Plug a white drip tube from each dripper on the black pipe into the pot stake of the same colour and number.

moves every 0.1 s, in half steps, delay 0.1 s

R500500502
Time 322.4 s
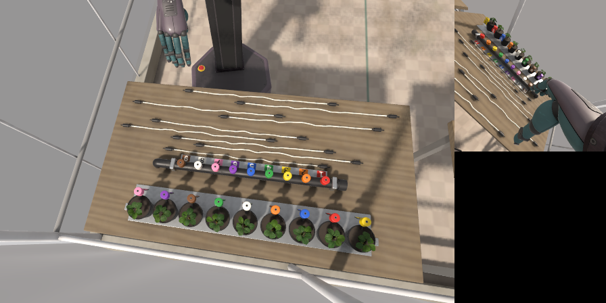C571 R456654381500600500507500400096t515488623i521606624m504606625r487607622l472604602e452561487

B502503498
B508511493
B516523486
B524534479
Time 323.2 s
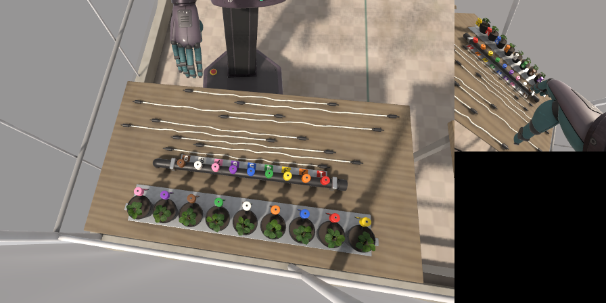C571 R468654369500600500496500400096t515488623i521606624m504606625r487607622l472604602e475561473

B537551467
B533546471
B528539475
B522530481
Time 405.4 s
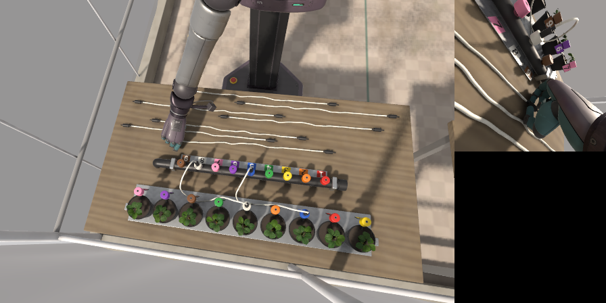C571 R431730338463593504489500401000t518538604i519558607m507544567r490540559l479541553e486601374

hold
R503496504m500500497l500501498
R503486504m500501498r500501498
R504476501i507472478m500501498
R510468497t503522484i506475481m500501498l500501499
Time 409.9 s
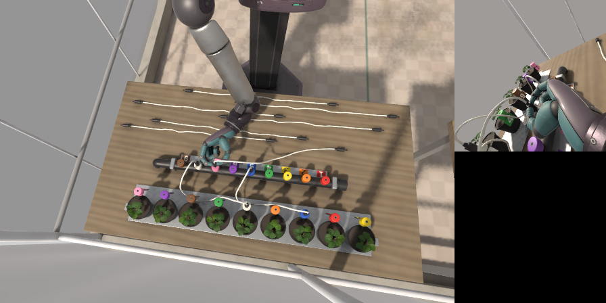C571 R471705305500523403400500500000t517536606i519558608m506546562r490544556l478542551e468619382

hold
hold
hold
hold
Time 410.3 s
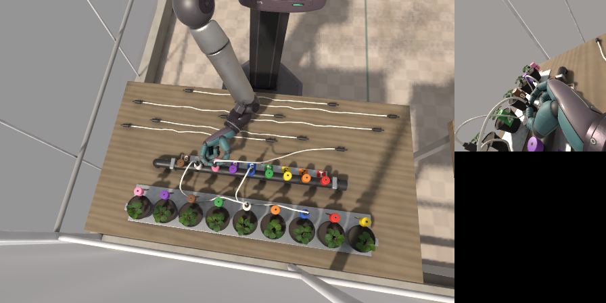C571 R471705305500523403400500500001t518536606i520557608m506546562r490544556l478542551e468619382

hold
hold
hold
hold
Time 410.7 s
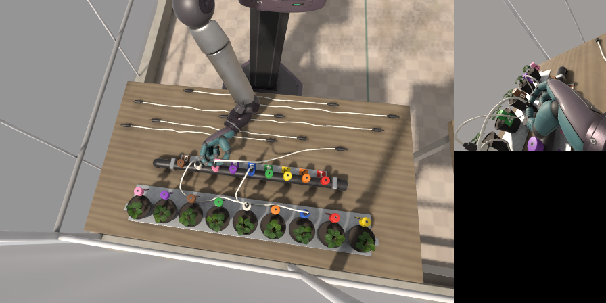C571 R471705305500523403400500500001t518536606i520557608m506546562r490544556l478542551e468619382

hold
hold
hold
hold
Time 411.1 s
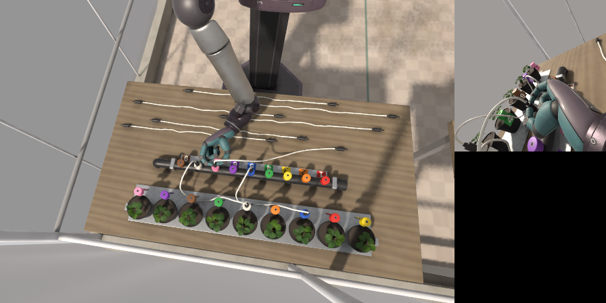C571 R471705305500523403400500500001t518536606i520557608m506546562r490544556l478542551e468619382

hold
hold
hold
hold
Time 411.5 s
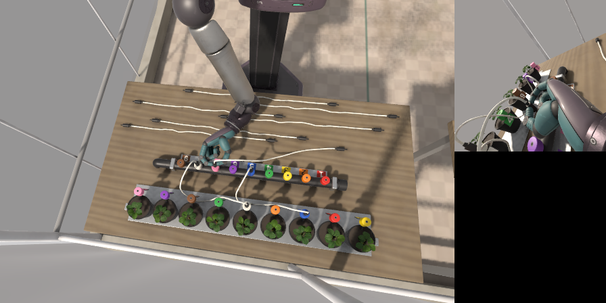C571 R471705305500523403400500500001t518536606i520557608m506546562r490544556l478542551e468619382

hold
hold
hold
hold
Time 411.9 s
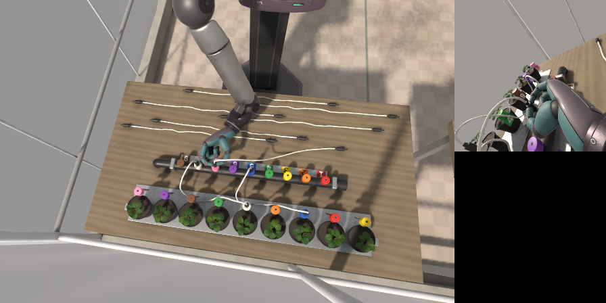C571 R471705305500523403400500500001t518536606i520557608m506546562r490544556l478542551e468619382

hold
hold
R499504504502500498500
R497508505501500494500
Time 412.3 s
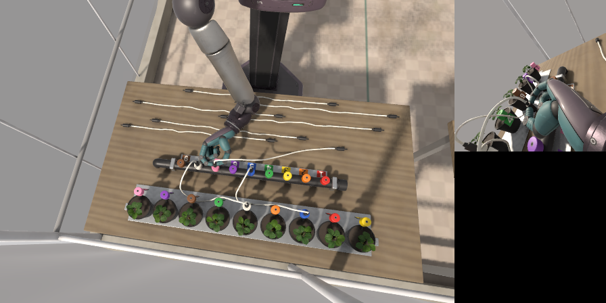C571 R471706305500523403400501500001t518536606i520557608m506546562r490544556l478542551e468619382

R495510507501500494500t504512494i502485489
R497510505501500494500
R499510504
R500510502i503486490
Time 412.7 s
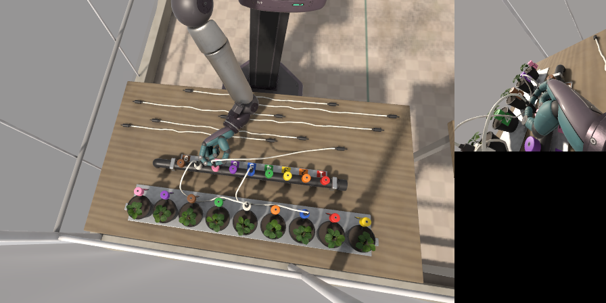C571 R471707305501524403400504500001t521535606i519557607m506546562r490544556l478542551e467620382

R500510502
R500508502t500512495i503487491
R500508502
R502510502t499514493i503485489
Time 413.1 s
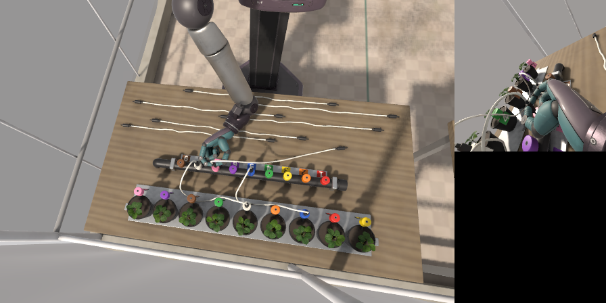C571 R471709305501523403400504500001t521535606i519557607m506546562r490544556l478542551e467621382

Rt500518491i504483487
Rt500520488i505481485
Rt500523486i506478482
R505508503t500525484i506476480
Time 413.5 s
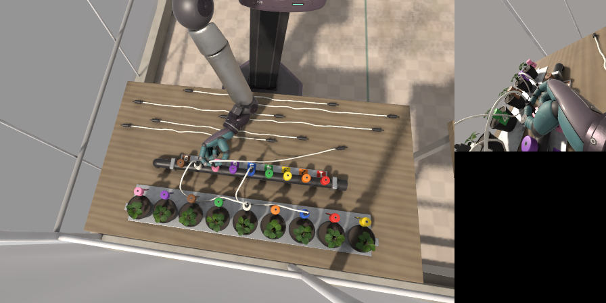C571 R470709305501523403400504500000t523536606i519557606m506546562r490544556l478542551e467622382

Rt500527481i507474477
hold
Rt499526482
hold
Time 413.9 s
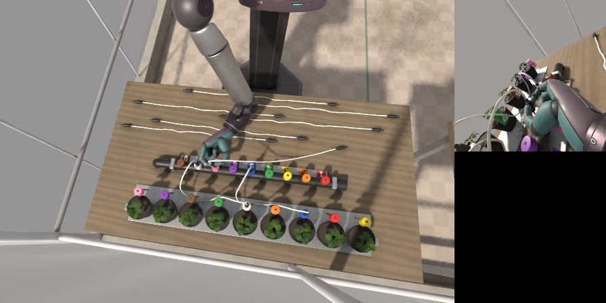C571 R470709305501523403400504500000t523538606i519558607m506546562r490544556l478542551e467622382

hold
R502504502
R500500502
R500498502
R498496502
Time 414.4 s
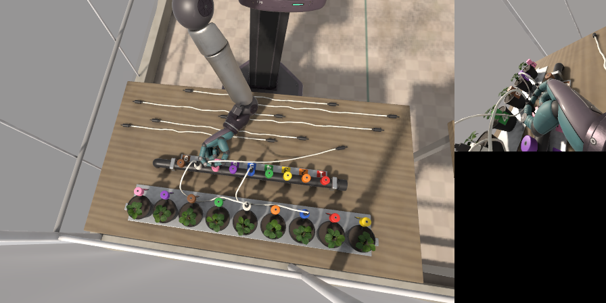C571 R470709305501524403400504500000t523538606i519558607m506546562r490544556l478542551e467622382

R498490502
R498484502t498524483i507474477
R500478502t497520487i506476481m500500499r500500499l500501499
R500478502t496516490i505479484m500501498r499501498
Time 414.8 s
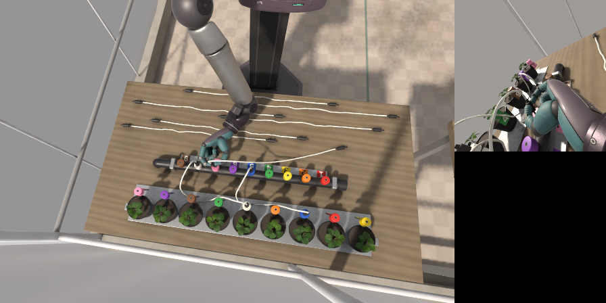C571 R470707305501524403400504500000t522537606i518558607m506546562r490544556l478542550e467620383

Rt496512493i504482487
R500492500t496510495i503485489r500500499
Rt498511495m500499501
hold
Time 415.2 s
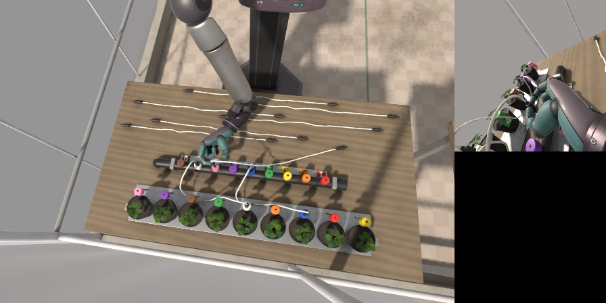C571 R470706305501524403400504500001t517536606i519557607m506547560r490544555l478543549e467618383

R500498502m500499502r500499501l500499501
hold
hold
hold
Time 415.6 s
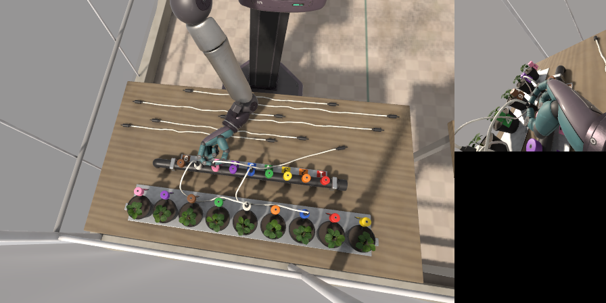C571 R470706305501524403400504500001t516536606i520557607m507545562r490543555l477542550e467618383

hold
Rt503511495i502485489
hold
hold
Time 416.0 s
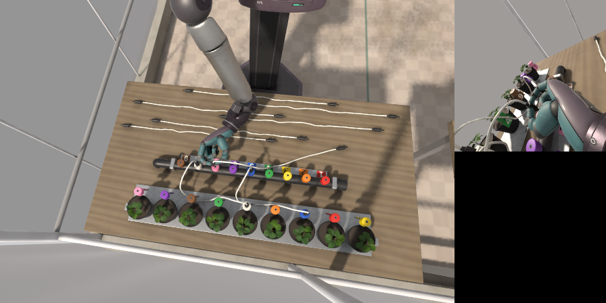C571 R470706305501524403400504500001t516536606i519557607m506545562r490543556l477542550e467618383

hold
hold
hold
hold
